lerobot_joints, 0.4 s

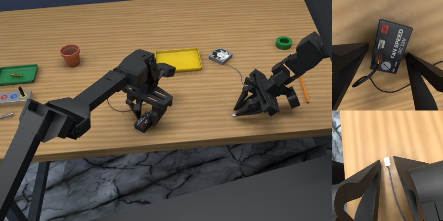R joints 26 22 121 75 32 62, 398 -186 820, 13 64 -76, 98 -19 1, 19. L joints 45 58 43 0 85 -6, 456 71 814, -6 7 -100, 78 62 0, 54. Camera -244 165 1567, 68 -15 -72, -27 -96 -5
{"right_j1.pos": 26.3, "right_j2.pos": 22.1, "right_j3.pos": 121.2, "right_j4.pos": 75.3, "right_j5.pos": 32.0, "right_j6.pos": 62.0, "right_grip.pos": 29, "left_j1.pos": 45.3, "left_j2.pos": 57.5, "left_j3.pos": 42.8, "left_j4.pos": -0.4, "left_j5.pos": 84.7, "left_j6.pos": -6.0, "left_grip.pos": 82}

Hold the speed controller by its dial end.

{"right_j1.pos": 26.4, "right_j2.pos": 22.5, "right_j3.pos": 121.2, "right_j4.pos": 75.9, "right_j5.pos": 31.9, "right_j6.pos": 61.0, "right_grip.pos": 29, "left_j1.pos": 45.3, "left_j2.pos": 57.5, "left_j3.pos": 42.9, "left_j4.pos": -0.4, "left_j5.pos": 84.6, "left_j6.pos": -6.0, "left_grip.pos": 82}
